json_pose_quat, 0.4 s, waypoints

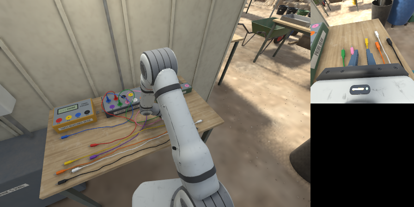R 554 -45 53, 18 -84 -50, -98 -20 0, 24. Base. Camera 4 143 732, 69 -7 -72, -9 -100 0
{"arm": {"position": [0.554, -0.045, 0.053], "rotation": [0.313, 0.672, -0.548, 0.387], "gripper": 0.024}, "base": [0.000, 0.000, 0.000]}

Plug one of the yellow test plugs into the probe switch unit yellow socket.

{"arm": {"position": [0.550, -0.122, 0.032], "rotation": [0.314, 0.670, -0.551, 0.386]}}
